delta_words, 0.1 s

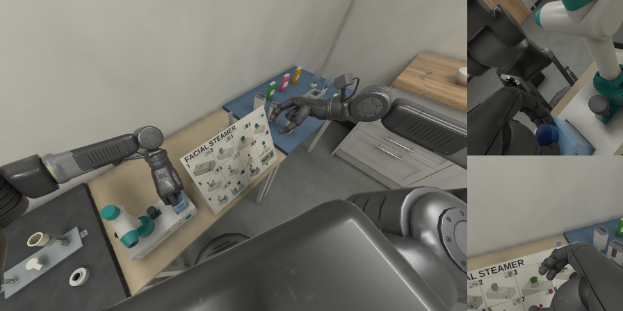R 142 345 369, -69 71 -16, -22 0 97, 44, tips 15 17 125, 24 76 126, 7 76 125, -10 40 66, -21 39 59. L -221 538 206, 0 100 0, -43 0 90, 25, tips 16 -26 124, 24 -65 125, 6 -67 125, -10 -43 56, -22 -41 51. Base. Head -23 54. Camera 690, 0 81 58, 100 0 0

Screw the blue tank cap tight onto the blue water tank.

R tipaway 0 open 1t501500500i501500500m499501500r500500500l500500500 L down 1 cw 4 close 15t499487496i499505498m500508497r500500500l501501501 E500500
